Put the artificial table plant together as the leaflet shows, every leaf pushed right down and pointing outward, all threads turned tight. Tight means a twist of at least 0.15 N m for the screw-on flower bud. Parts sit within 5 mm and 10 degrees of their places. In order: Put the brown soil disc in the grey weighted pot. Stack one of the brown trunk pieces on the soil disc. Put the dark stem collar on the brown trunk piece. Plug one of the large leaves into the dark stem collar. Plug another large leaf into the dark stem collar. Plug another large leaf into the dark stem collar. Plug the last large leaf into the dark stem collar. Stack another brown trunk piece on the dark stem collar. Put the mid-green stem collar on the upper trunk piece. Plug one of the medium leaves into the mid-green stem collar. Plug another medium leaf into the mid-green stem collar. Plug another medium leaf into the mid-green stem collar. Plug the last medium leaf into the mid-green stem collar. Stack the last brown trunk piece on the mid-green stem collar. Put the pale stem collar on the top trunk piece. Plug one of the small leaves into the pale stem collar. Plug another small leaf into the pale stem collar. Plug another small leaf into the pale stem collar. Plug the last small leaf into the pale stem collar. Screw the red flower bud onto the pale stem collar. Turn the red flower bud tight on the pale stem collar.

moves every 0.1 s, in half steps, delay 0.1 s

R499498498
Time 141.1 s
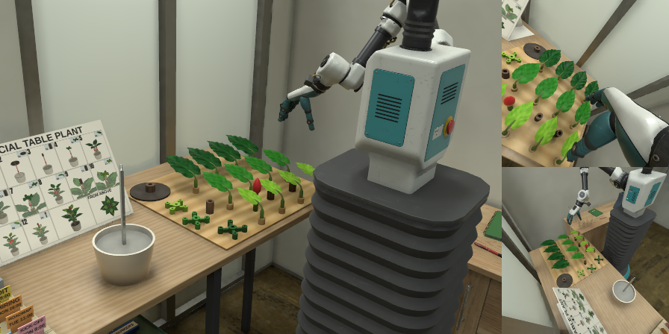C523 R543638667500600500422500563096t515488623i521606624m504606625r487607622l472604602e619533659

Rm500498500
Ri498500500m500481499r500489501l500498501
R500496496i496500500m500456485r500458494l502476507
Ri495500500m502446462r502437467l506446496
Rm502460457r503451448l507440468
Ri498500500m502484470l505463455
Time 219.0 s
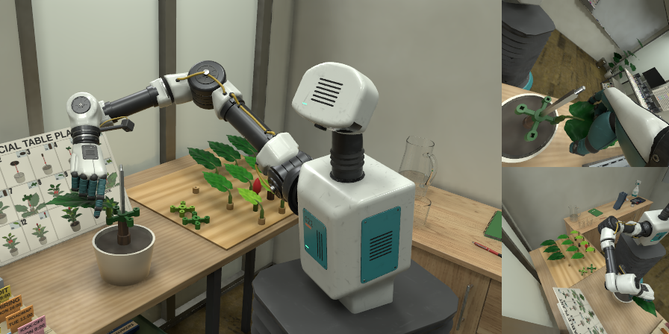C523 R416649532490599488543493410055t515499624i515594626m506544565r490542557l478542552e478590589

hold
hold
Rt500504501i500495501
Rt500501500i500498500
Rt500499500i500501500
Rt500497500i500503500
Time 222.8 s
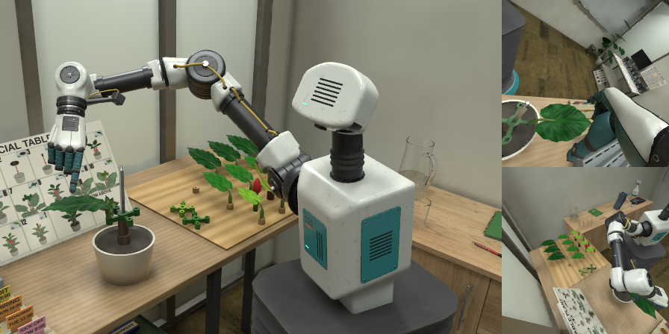C523 R407631529490599493524495403071t515488623i515603625m506543574r490540566l479539560e477581580

B493495480
B489491467
B486488455
B483486444
B479484435
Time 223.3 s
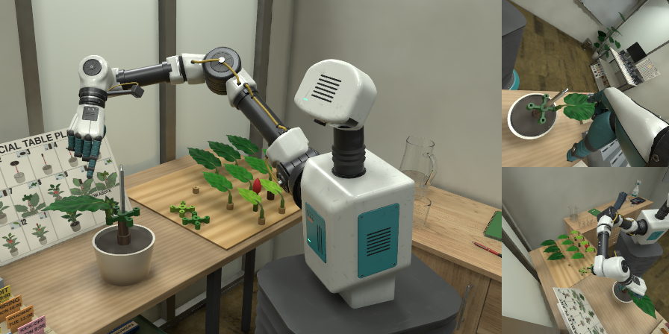C523 R414631552489599494513495401071t515488623i515603625m506543574r490540566l479539560e487581593

B477483429
B476482426
B475481422
B474481422
B475482425
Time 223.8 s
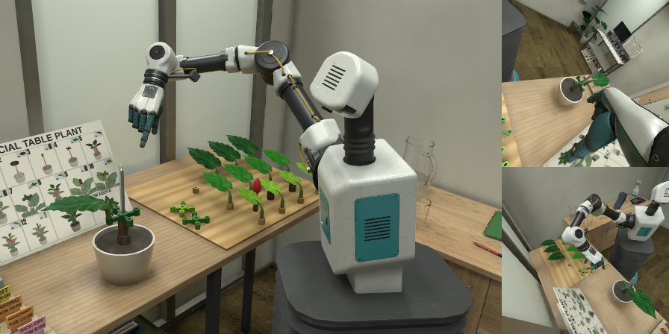C523 R440631604488599497486495401071t515488623i515603625m506543574r490540566l479539560e520581623

B478484431
B480485437
B483487447
B486489457
B490492469
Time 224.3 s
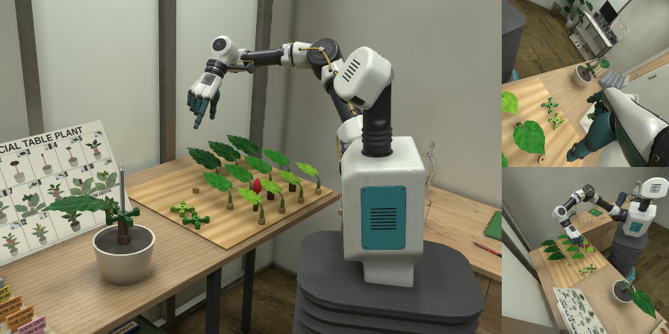C523 R474631642487599500464495407071t515488623i515603625m506543574r490540566l479539560e557581642

B495495482
hold
hold
hold
hold
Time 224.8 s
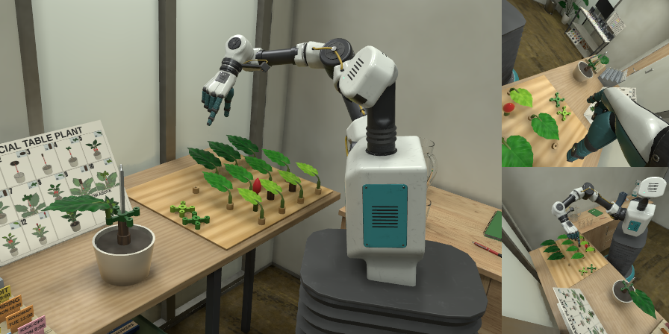C523 R481631648487599500459495409071t515488623i515603625m506543574r490540566l479539560e567581646

hold
hold
hold
hold
hold
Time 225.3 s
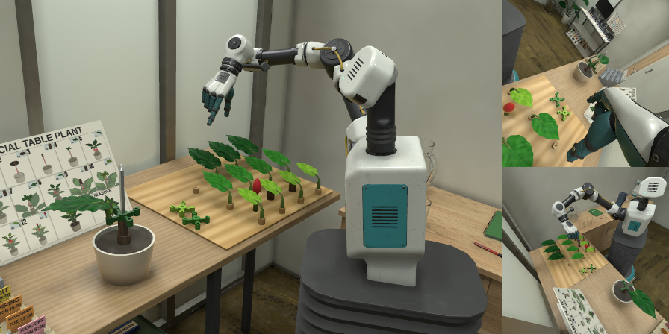C523 R481631648487599500460495409071t515488623i515603625m506543574r490540566l479539560e567581646

hold
R503496498
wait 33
R502498499t500504501i500499500
R502510506500504500500
R502528518499510498500
R501554535500520496500
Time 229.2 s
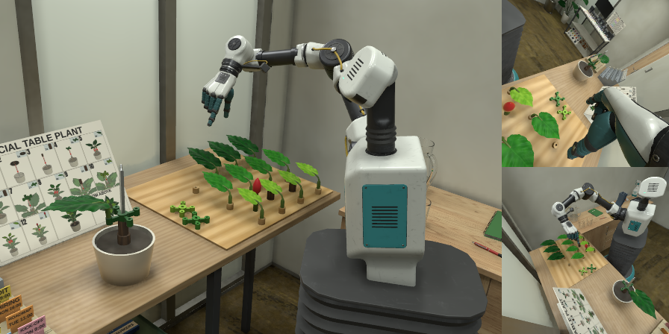C523 R481632649488599500458495409065t515491624i516599626m506543574r490540566l479539560e567581646

R499574550500526496500
R497594566500534496500
R497606573500538496500
R497612578500542493500
R498612575500540493500
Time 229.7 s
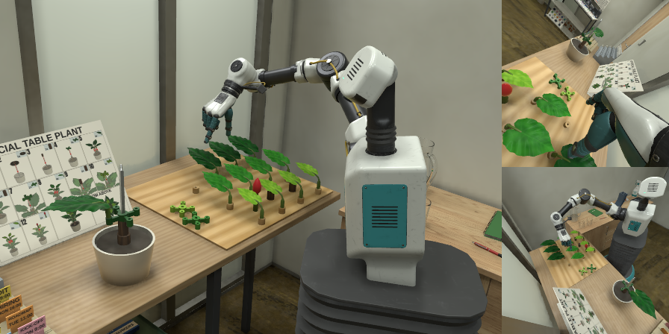C523 R480654664492600501436496423064t515492624i516598626m506543574r490540566l479539560e568592652

R494602568500536496500
R490590559500528496500
R485564543501518497500
R481542526
R488518510
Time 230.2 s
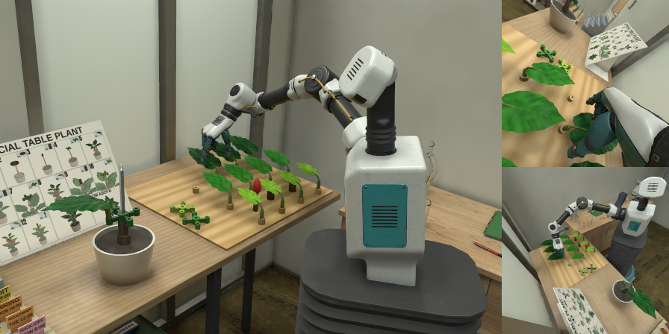C523 R477676679498600501420499440064t515492624i516598626m506543574r490540566l479539560e560603655

R496504500
hold
R502496496501500502500
hold
hold
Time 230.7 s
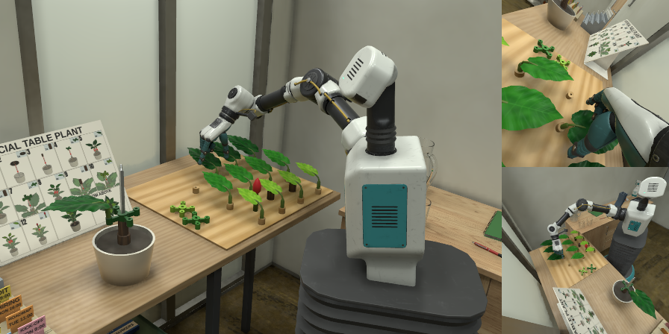C523 R476678680497600502420499440064t515492624i516598626m506543574r490540566l479539560e557605654

R496504505
R492514510
R487522513
R486522511
R486518511
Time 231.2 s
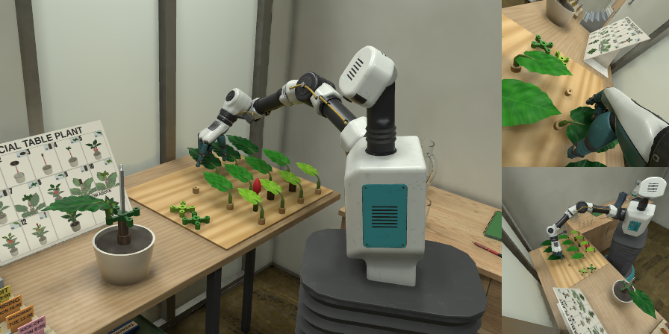C523 R474682682497600502420499440064t515492624i516598626m506543574r490540566l479539560e554607653

R489516509501500502500
R495508503
R500502500
Rt500501501i499505499
hold
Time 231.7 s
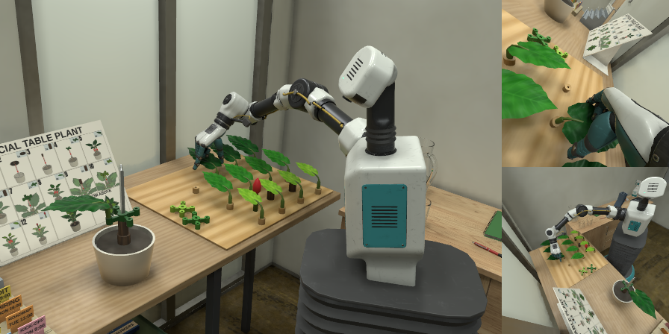C523 R472685684496600502420498440065t515491624i516599626m506543574r490540566l479539560e549611652

hold
Ri500501500
Ri500493501
Ri500485501
hold
Rt500502500i500499500
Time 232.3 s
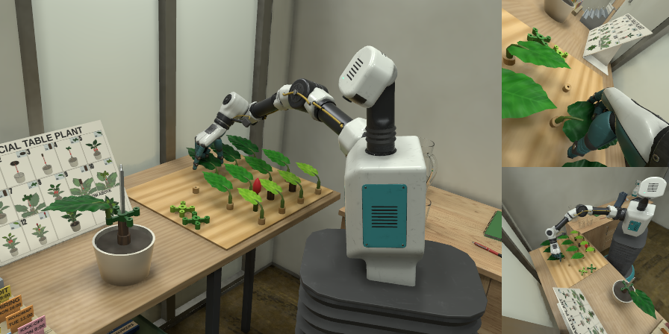C523 R472685684496600502420498440062t515492624i515595626m506543574r490540566l479539560e549611652

Rt500509502i500502501m500500499r500500499l500500499
Rt500511502i501500501m500500497r500500497l501500497
Ri501494501
R503494498t499506501i500492501m500500497r500500497l501500497
R504492500t500505501m500500497r500500497l500500497
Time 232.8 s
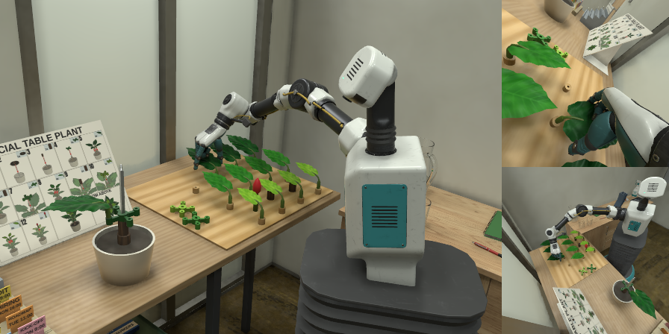C523 R472685684496600502420498440058t515496625i515595626m506543572r490540564l479539558e549611652

R504490500m500500497
R503486498m500500497r500500497l500501498
R503484498
R502484496t499506501m500500497r500501498l500501499
R502488496
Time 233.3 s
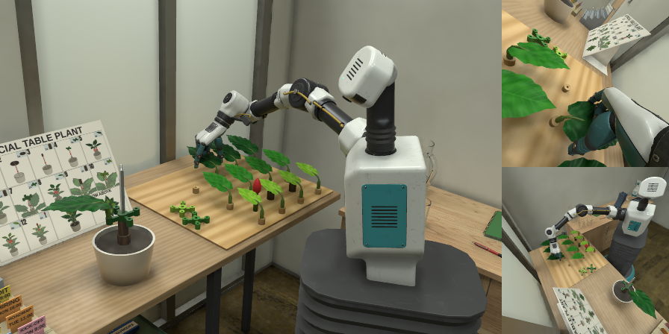C523 R472684685496600502420498440058t516496625i515593626m506543567r490540559l479540554e549611652

hold
Rm500501499r499501499l500501499
hold
hold
hold
R505496497
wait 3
R505480497
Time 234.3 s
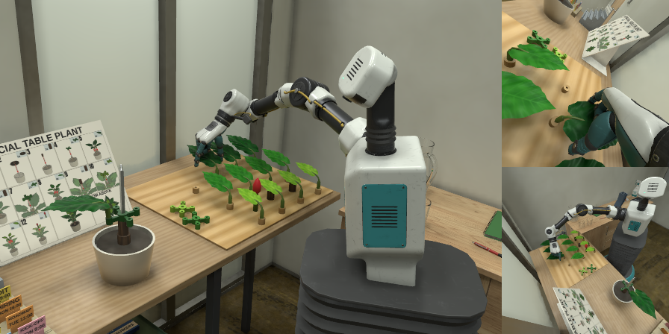C523 R472683685496600502420498440058t515496625i515593626m506544564r490542558l478541552e550610653

R505460497
R503432498
R501408494
R495382492500510500500
R488364489500524500500
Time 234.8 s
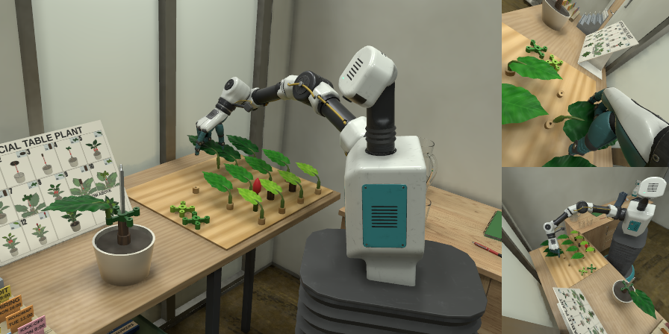C523 R472670685496600502420498441058t515496625i515593626m506544564r490542558l478541552e552606652

R482358483501540502500
R478366481503550501500
R476376477503554501500
R475390480503552501500
R480414484501542502500
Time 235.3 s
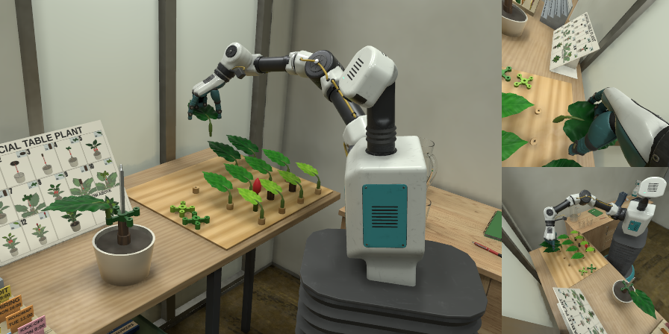C523 R467639681497600505404498473058t515496625i515593626m506544564r490542558l478541552e559590649

R485438488501532502500
R493466493
R500484496
hold
R503496498500500500500
